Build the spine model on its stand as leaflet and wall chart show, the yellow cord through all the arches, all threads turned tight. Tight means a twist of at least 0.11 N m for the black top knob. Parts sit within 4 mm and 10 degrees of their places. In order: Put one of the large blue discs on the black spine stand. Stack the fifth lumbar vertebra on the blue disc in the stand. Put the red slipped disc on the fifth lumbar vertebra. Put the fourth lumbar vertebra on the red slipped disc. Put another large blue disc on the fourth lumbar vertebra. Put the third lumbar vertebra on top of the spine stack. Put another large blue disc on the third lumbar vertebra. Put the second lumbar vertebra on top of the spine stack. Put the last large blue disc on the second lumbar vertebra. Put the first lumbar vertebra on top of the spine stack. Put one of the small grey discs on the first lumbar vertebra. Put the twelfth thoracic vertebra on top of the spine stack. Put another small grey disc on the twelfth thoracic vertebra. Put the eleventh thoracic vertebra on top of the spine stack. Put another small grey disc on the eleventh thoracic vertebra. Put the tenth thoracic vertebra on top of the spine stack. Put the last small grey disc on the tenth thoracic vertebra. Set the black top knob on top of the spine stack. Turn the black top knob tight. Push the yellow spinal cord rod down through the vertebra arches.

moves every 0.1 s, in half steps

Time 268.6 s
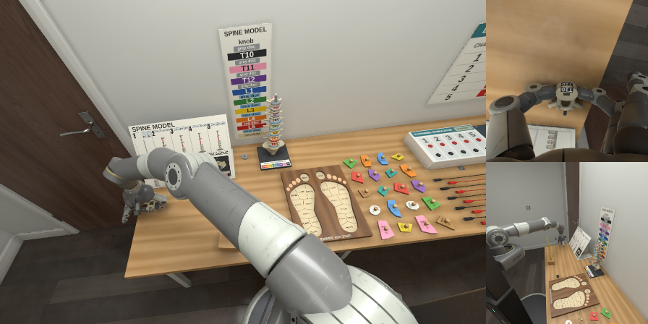C551 R380713365498600499402498479032t500470657i530611668m500526659r470610669e461602326

R515470508i500492505r500498501e519470521
R537448519i500492505
R561432529500502500500i500492505
R581420540
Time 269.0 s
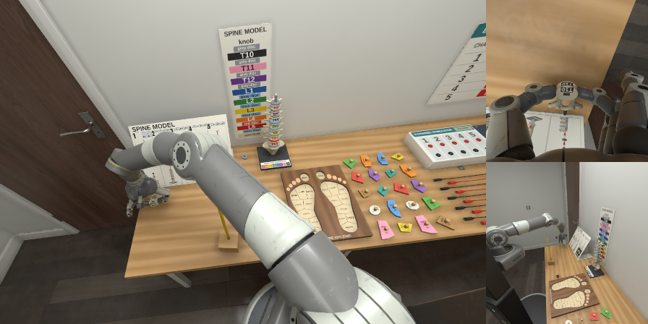C551 R386705368498600500402498480032t500471658i530602673m500526659r470603674e470589333

R594418546498502500500
R597418550498504500500e589422539
R599420550498504498500
R600422547498504498500
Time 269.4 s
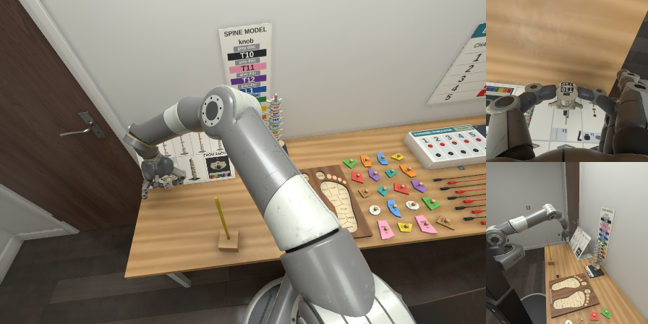C551 R409686379497600500402497482032t500471658i530598675m500526659r470603673e489570341

R600422547
R599420550498502498500
R599418550498504498500
R598418548e574448495
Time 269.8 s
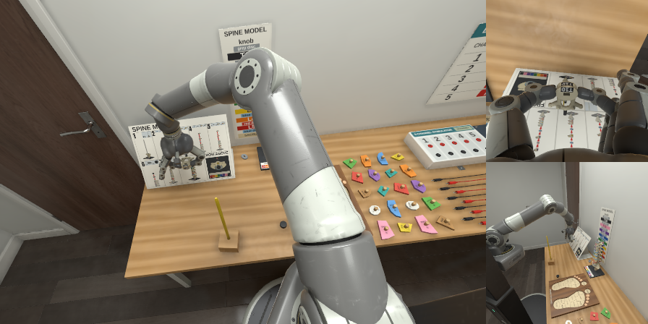C551 R428671388497600500401497484032t500471658i530598675m500526659r470603673e507555342

R598420548500504498500e571454491
R599420550e565458488
R599420550498504498500
R599420550
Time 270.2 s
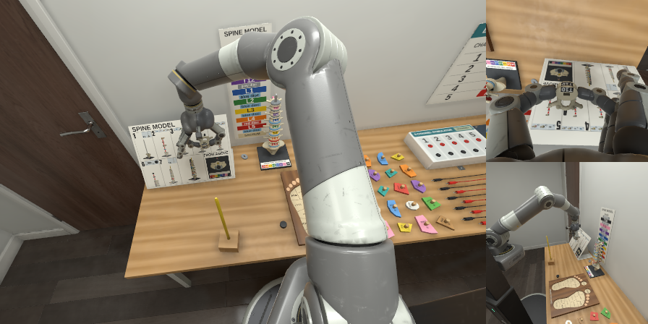C551 R452651400498600500401498486032t500471658i530598675m500526659r470603673e522545339

R599420550
R598420548498504500500
R598420548
R599420550500502498500e536484486
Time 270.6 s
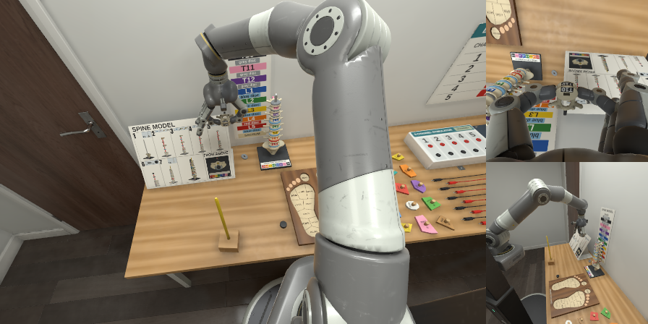C551 R474633411497600500401497488032t500471658i530598675m500526659r470603673e532538334

R599422550500502498500e531490491
R599424550e525496494
R599426550500502498500
R601432551500502498500
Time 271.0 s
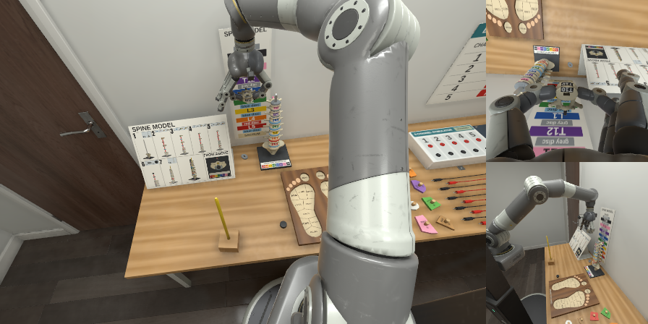C551 R493618420498600500401497489032t500471658i530598675m500526659r470603673e539537333

R599440550
R588458543
R572476536
R548488525
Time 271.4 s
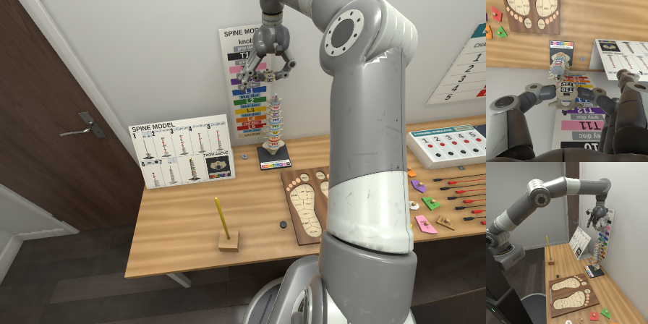C551 R513607430497600499401497490032t500471658i530598675m500526659r470603673e540541336

R529496516
R513498508
hold
hold
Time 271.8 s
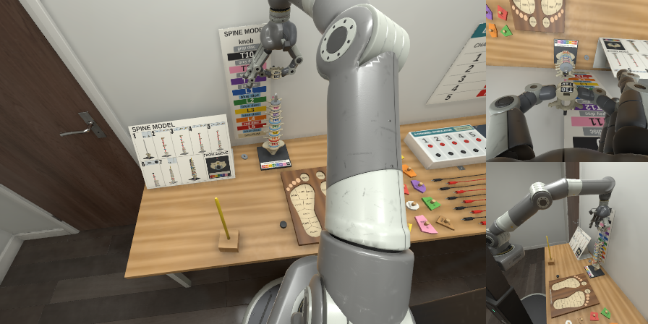C551 R519606433498600499401498490032t500471658i530598675m500526659r470603673e540543337

hold
hold
R499512496
R501528494502500498500
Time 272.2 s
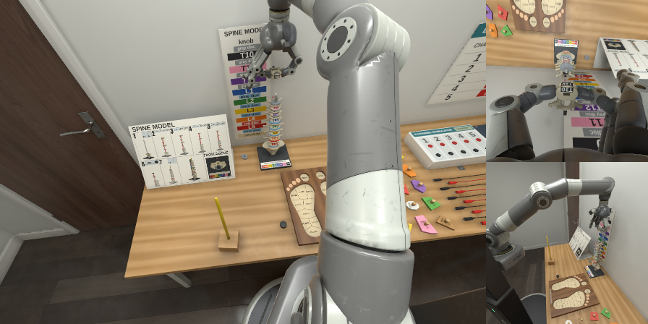C551 R519607433498600499401498490032t500471658i530598675m500526659r470603673e540543337

R503544491502498498500
R503552491502498498500e527500494
R503550493
R502540498502500500500
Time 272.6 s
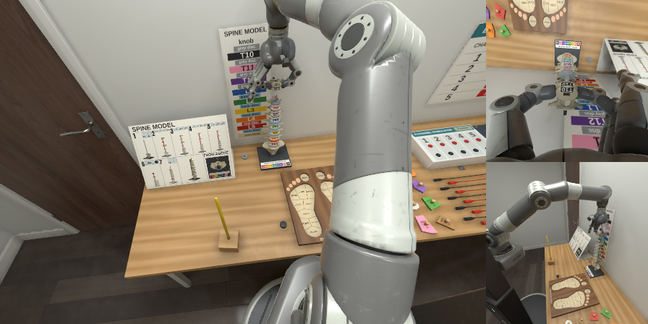C551 R520617432500600500401500489032t500471658i530598675m500526659r470603673e545543336

R500526498
R500516498
hold
hold
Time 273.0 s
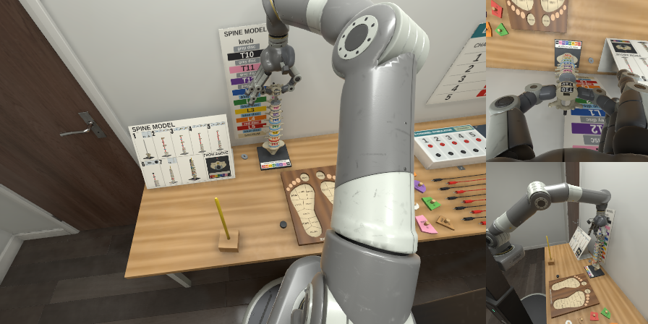C551 R520622431500600501401501489032t500471658i530598675m500526659r470603673e546543336

hold
hold
hold
R500508500
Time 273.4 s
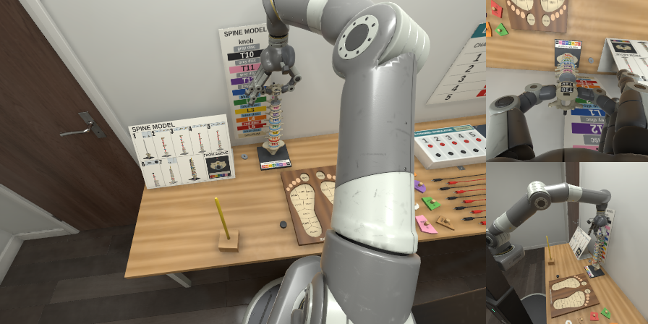C551 R520621431500600501401500489032t500471658i530598675m500526659r470603673e546543336

R500518500
R500530500
R500536500
R500530500
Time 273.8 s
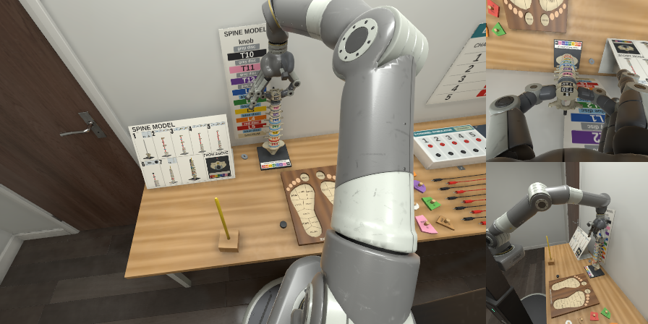C551 R520627431500600501401500489032t500471657i530598675m500526659r470603673e547545337

R500518500
R500508500
hold
hold
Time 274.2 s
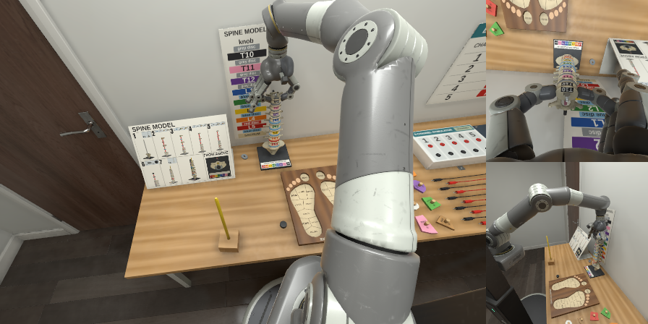C551 R520630431500600501401500489032t500471657i530598675m500526659r470603673e547545337

R500500500
Rt500505498m500493498r500504498
Rt500502499m500498499r500501499
R500502500t500499500m500501500r500499500
Rt500498500m500502500r500499501
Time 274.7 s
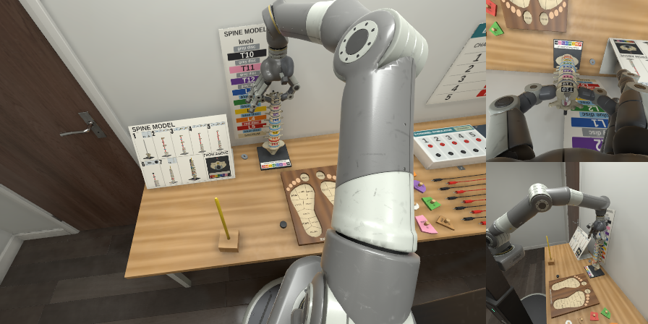C551 R520630431500600501401500489035t500470658i530598675m500528660r470603673e547545337

Rt500496500m500503500r500496502
Rt500495501m500503500
Rt500496500i500503498m500503500r500501500
Rt500498500i500514492r500512493
